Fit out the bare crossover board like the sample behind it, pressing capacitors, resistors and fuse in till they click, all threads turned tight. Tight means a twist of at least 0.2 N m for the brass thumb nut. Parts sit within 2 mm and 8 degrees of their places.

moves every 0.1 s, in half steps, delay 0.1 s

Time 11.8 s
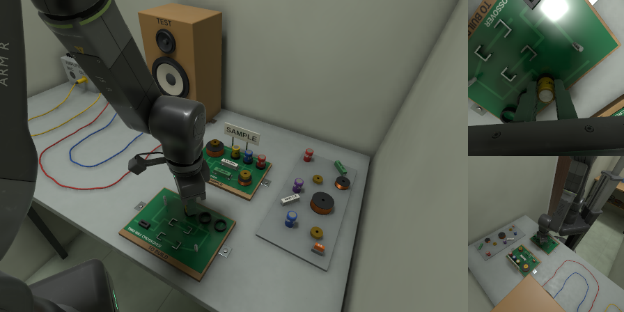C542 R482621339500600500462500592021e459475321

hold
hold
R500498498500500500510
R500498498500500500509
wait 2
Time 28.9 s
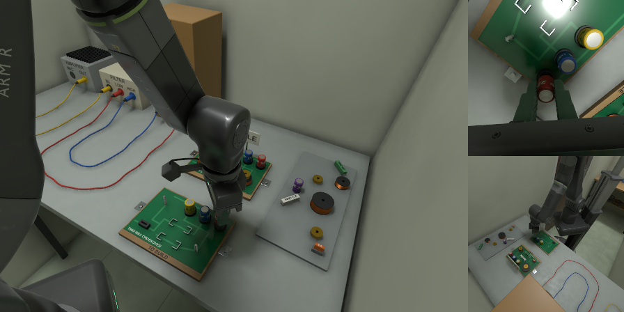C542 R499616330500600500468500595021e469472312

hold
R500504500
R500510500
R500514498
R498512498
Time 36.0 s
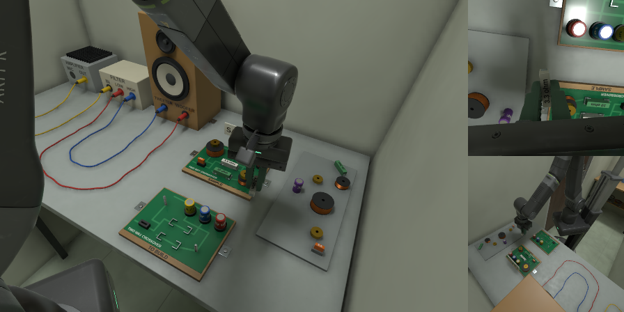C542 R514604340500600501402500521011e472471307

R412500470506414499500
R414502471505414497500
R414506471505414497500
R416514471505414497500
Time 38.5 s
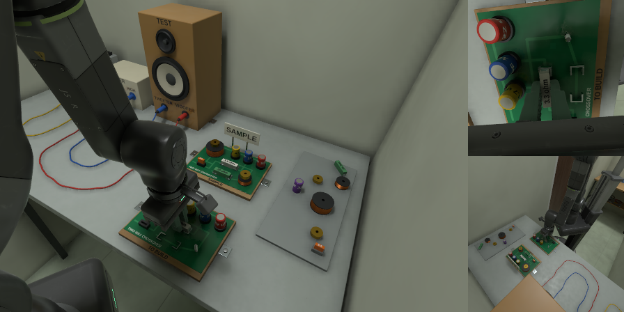C542 R478622328504599509454510412011e458474319

R497502497491500504500
R498504498484500507500
R498504498486500507500
R498502498493500505500
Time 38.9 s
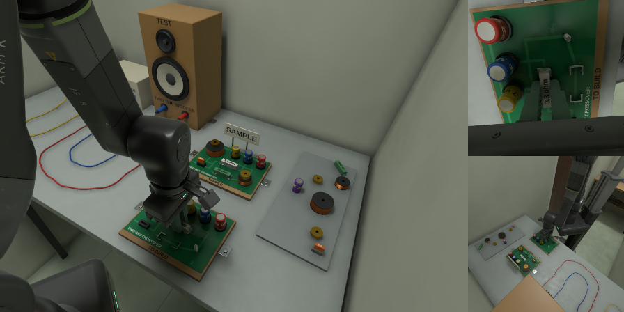C542 R478623328501600501454501411011e458474321

hold
hold
R498506498
R500512498
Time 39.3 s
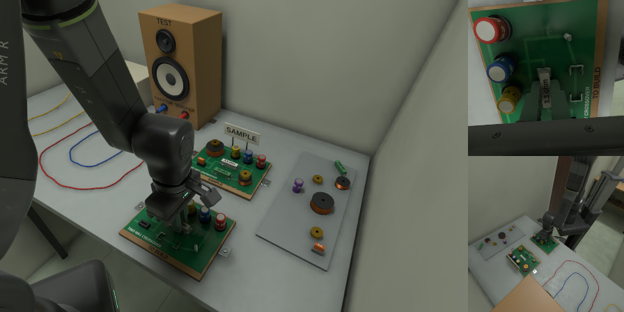C542 R478623328500600500454500411011e458474321

R500516498
R498522498
hold
hold
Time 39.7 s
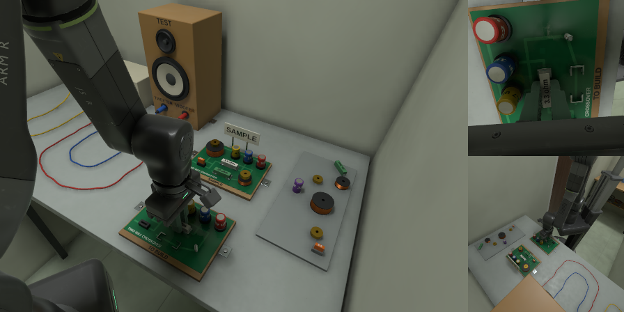C542 R478624328501600500454500411011e459475322

R498516498
R498508498
R498504498
R498500498
R498498498
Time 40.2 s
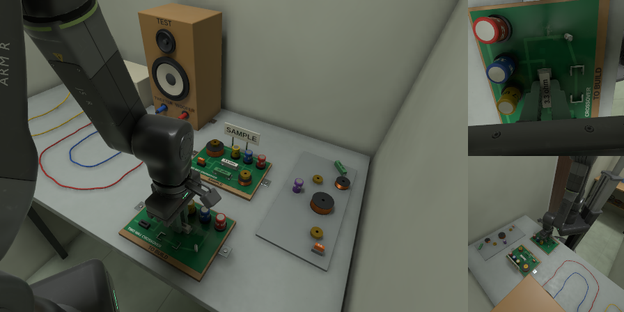C542 R478624328500600500454500411011e458475321

hold
hold
R498498498500500500510
R498498498500500500509
hold
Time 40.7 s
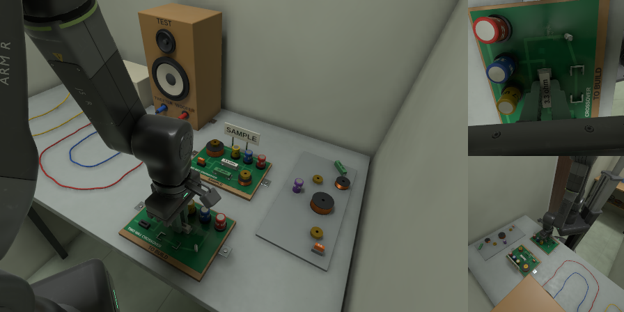C542 R478624328501600500454500411012e458475322

hold
R500492500
R500478500
R504454501
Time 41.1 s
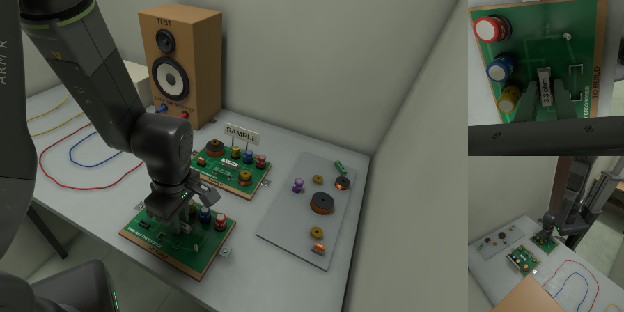C542 R477623328500600500454500411020e458474321

R508428502500502500500
R530424513500508500500
R563440529500516500500
R594464546500522502500
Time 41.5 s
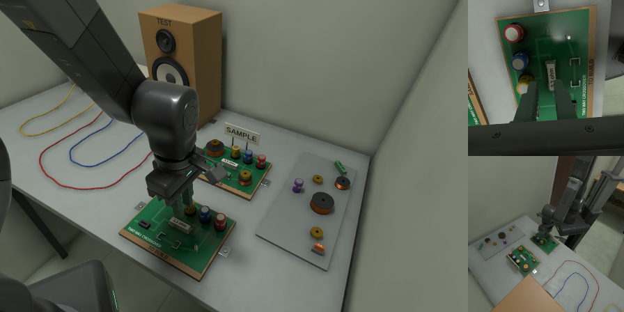C542 R484607331500600500449500414020e456465304

R609482553500528502500
R617492555500530500506
R617496555500528498500
R617498555500528498500
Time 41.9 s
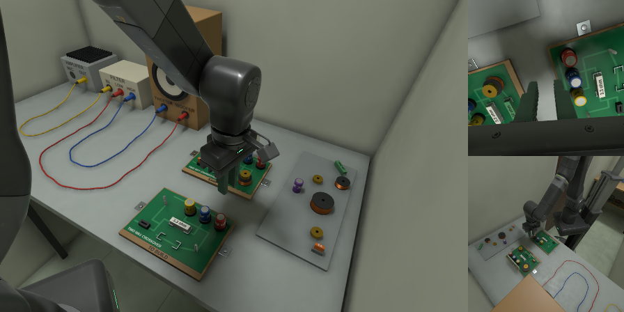C542 R505605342499600500434499425020e465468307

R614500556500528498500
R614500556500528498500
R614500556500530498500
R615500554500530500500
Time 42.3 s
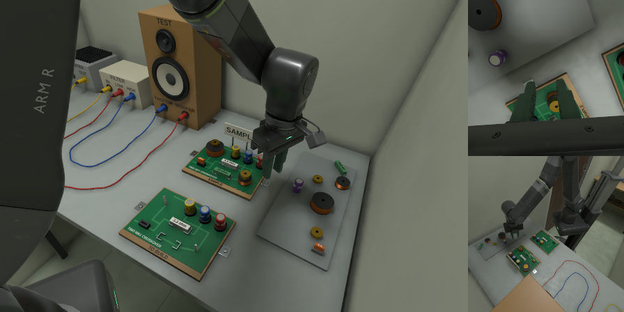C542 R534605356500600500418500443026e482480317

R615498554500528500500
R615498554500528498500
R614500556502528498500
R609504553502528498500
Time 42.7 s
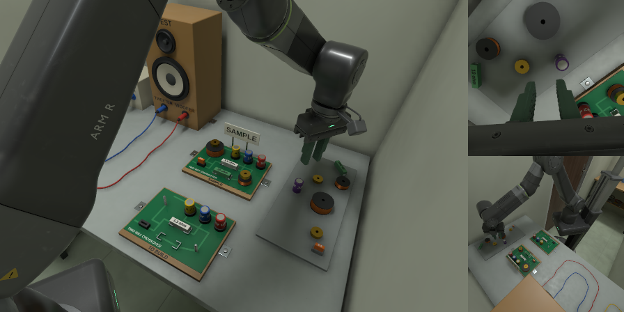C542 R555605366499600499409499459026e493490322

R596506546500524498500
R583512539500520498500
R572520537502518498500
R555526527502514498500
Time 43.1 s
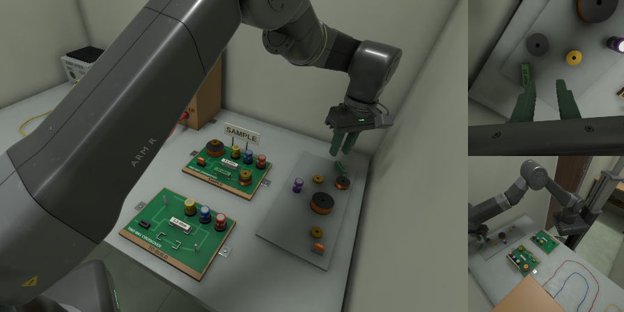C542 R576607376499600500403499476026e505508329

R533528516500508498500
R513520505500504498500
R502508500
hold
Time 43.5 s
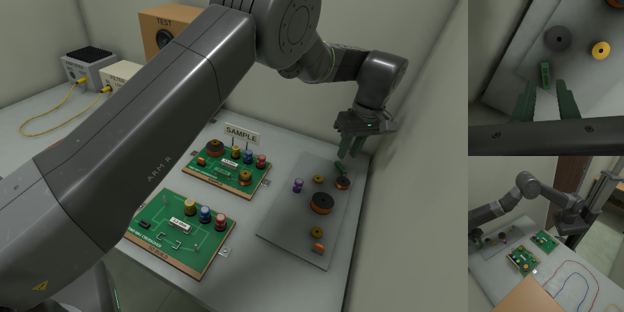C542 R582613380500600500402500481026e510519332

hold
hold
R500512500
R500526500
R498542500
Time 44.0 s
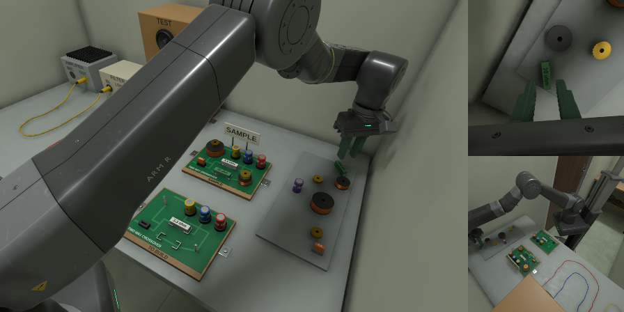C542 R582614380500600500402500481026e510520332

R498548500
R498542500
R498528498
R498512498
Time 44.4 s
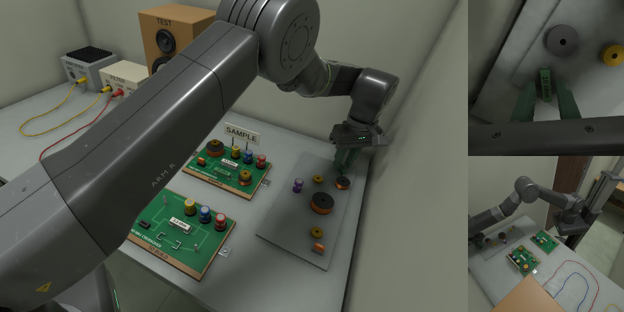C542 R582623380500600500402500481026e512525334

hold
hold
R498498498500500502474
hold
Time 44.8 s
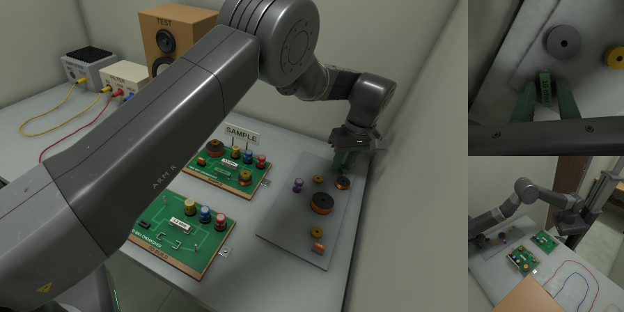C542 R582625380500600500402500481026e512526334

R498498498500500500500
hold
hold
hold
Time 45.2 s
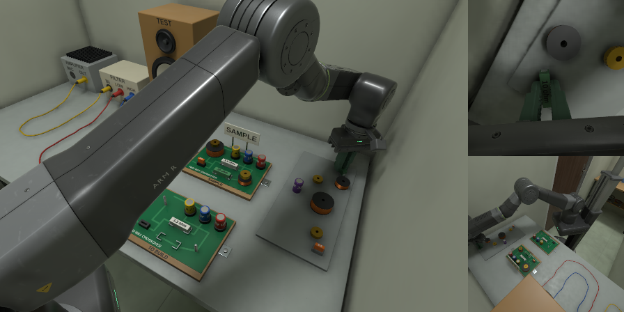C542 R582625380500600500402500481011e512526334

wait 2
R500486498
R500468498
R497440497
R489420493500506500500
R464422480500520500500
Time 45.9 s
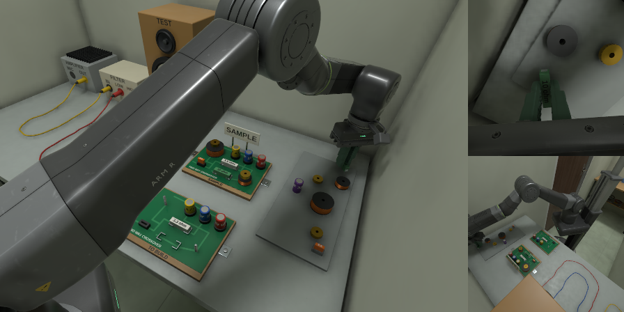C542 R582619380500600500402500481011e511522333

R437438463500536500500
R413456450500550500500
R401474441500558500500
R393488439500562502500
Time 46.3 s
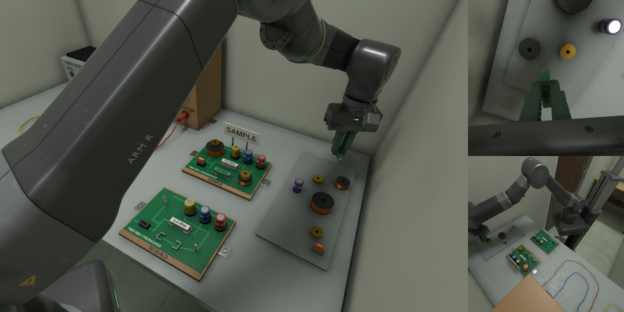C542 R570605373500600500400500506011e502503327

R391494439500564502500
R391498437500564502500
R389498436500564502500
R389498436500564502500
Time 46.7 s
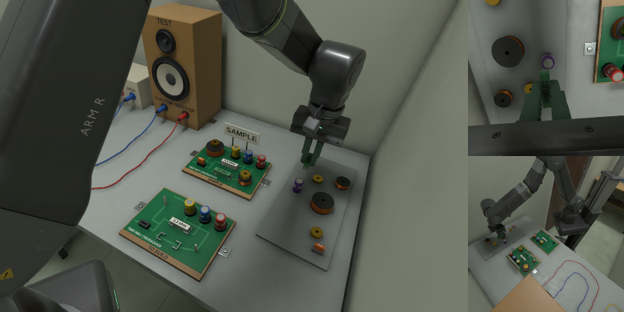C542 R547604360500600501414500550011e489485319

R391498437500564500500
R391500437500564502500
R391498439500564502500
R391498439502564502500
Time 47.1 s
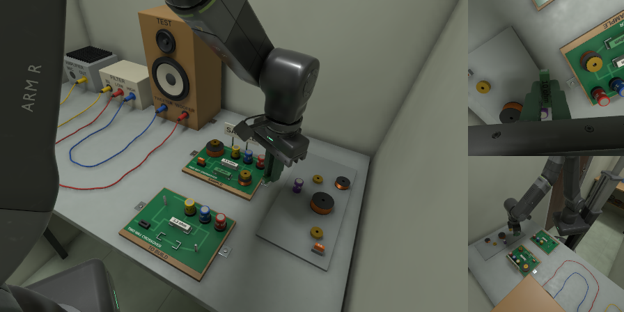C542 R524604347500600501446500584011e476474311

R391498439504564501500
R391500439505566503500
R393502439505564503500
R400506443505560503500
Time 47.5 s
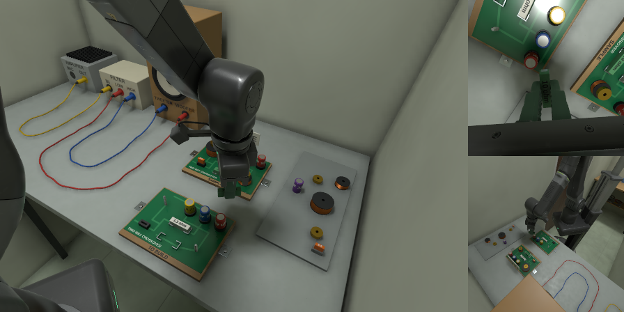C542 R500604334500600503491497600011e463466302

R407512448505554505500
R422520456505546505500
R434530465505540503500
R450546475505530503500
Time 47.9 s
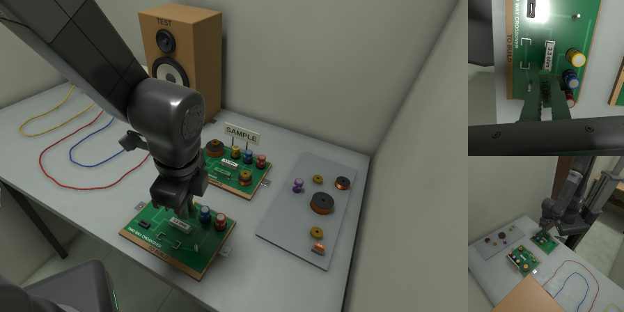C542 R479607322500600507535493594011e453462298

R467558482505520503500
R486552491
R497536497504502501500
R500518500
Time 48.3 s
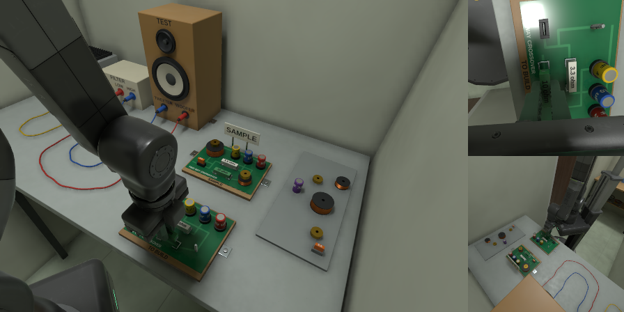C542 R473617319500599510546491588011e455468310

R500506500502500500500
hold
R500498498
hold
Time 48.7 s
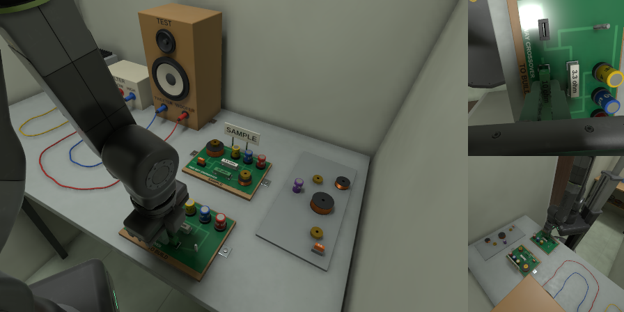C542 R473620319499599512546490588011e457470313

R498504500
R498510502
R500512502
R500510500
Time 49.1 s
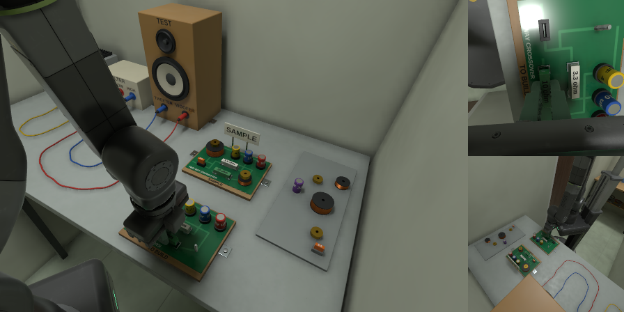C542 R473621319499599512546490588011e458470314

R503506497
R506502493
R510500490497502495500
R505502495496500491500
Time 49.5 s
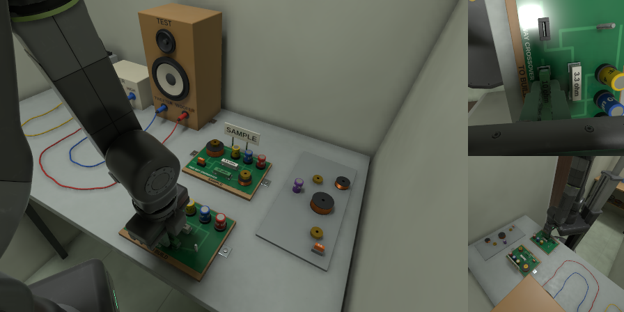C542 R473622319499599512546490588011e459472316

R500502498
R498502498498500498500
hold
hold
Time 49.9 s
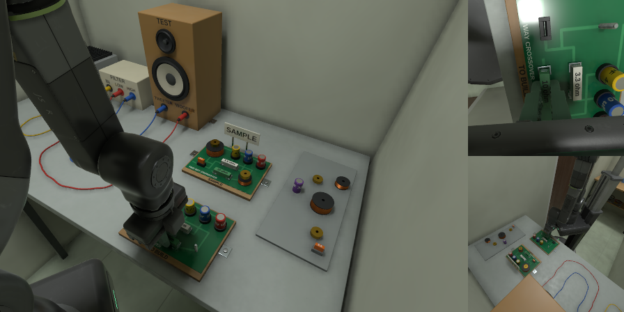C542 R473622319503599510546490588011e456473319

R500500500
hold
R500500498498500500500
R499500496496500501500
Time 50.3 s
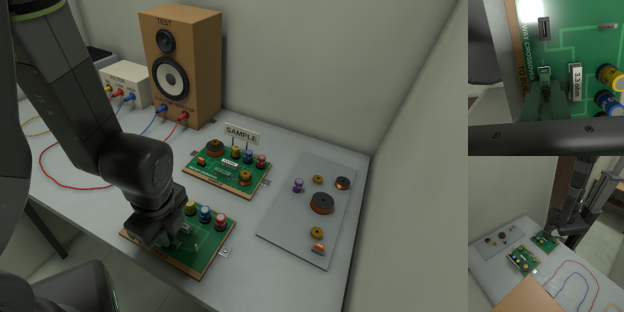C542 R473623319503600510546490588011e456473319

R498502498489500502500
R498504498483500504500
hold
hold
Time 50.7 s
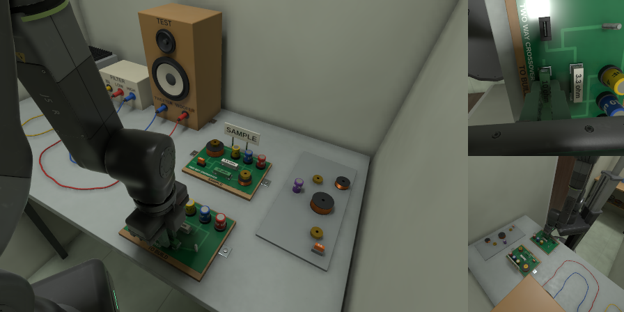C542 R473623319501600502546498589011e456473320

R500500498
hold
hold
R500506498
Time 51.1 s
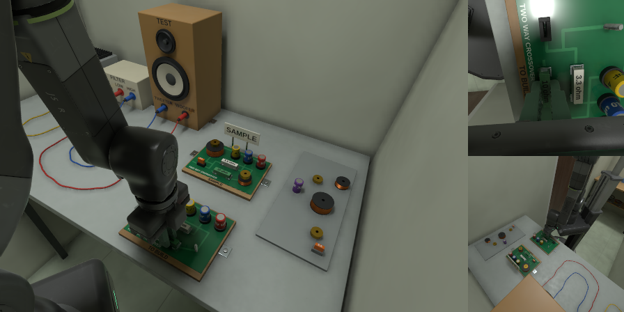C542 R473623319500600501546499589011e456474320

R500514500
R500516500
R500522500
R500522498500500502500
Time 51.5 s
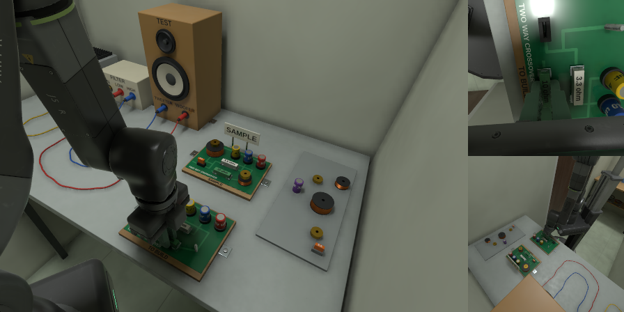C542 R473624319501600500546499589011e456474322

hold
R500516498
R500508498
R500504498
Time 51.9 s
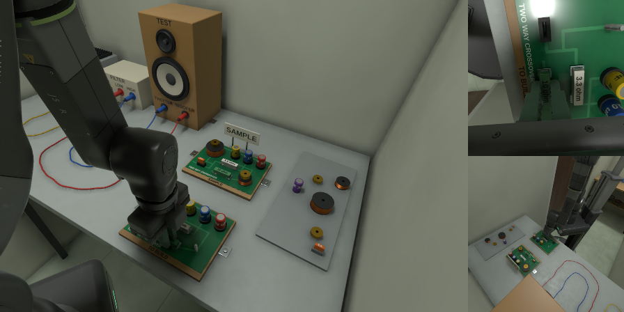C542 R473624319501600500546500589011e456474322

R500500498
R500498498
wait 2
R500500498500500500500
hold
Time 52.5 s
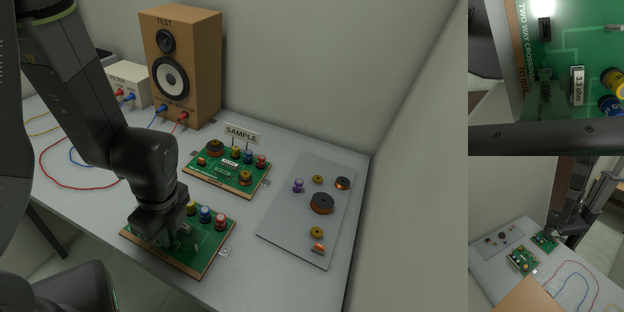C542 R473624319501600500546500589011e456474321

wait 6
R500500498500500500510
R500500498500500500509
hold
hold
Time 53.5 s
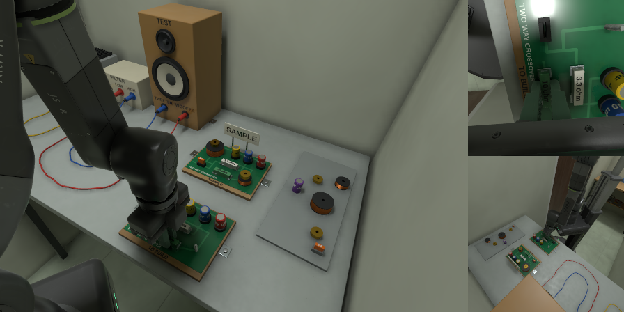C542 R473624319501600500546500589014e456474321

hold
hold
R500496500
R500484500
R500468498
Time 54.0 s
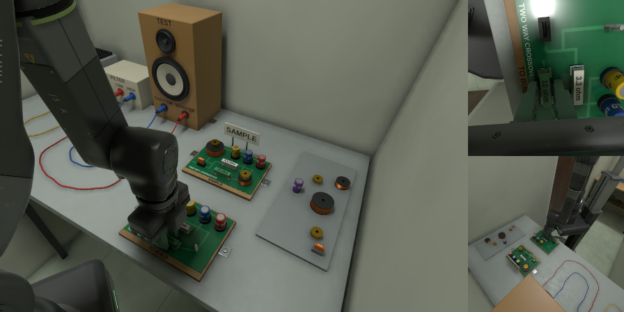C542 R473623319501600500546500589020e456474321

R500446498
R511428498
R542432497
R577448497
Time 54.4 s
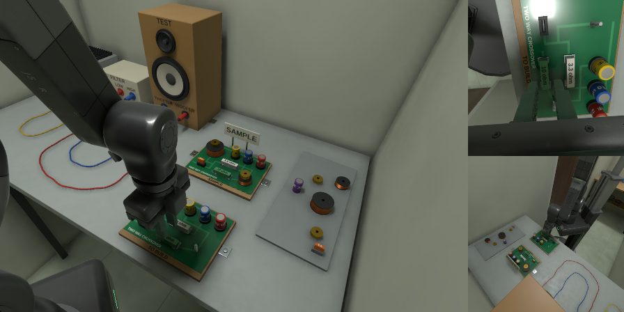C542 R476610319501600500546500589020e453463301

R601470496
R613484497500498500497
R618492496
R620498496
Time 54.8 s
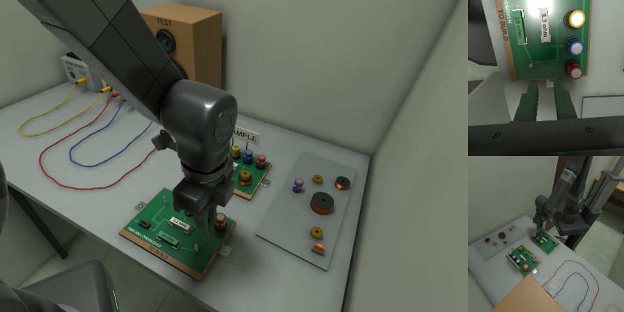C542 R496605319500600501545500589020e460463296

R620500496
R620502494
R620504494500498498500
R616506495
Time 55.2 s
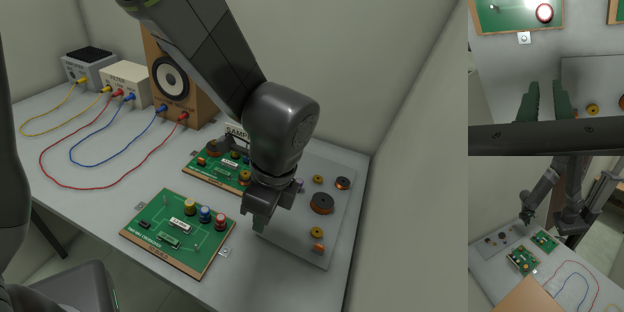C542 R522605318500600500545500589017e475467297

R603508497498498500500
R589512497
R576520499
R562526498
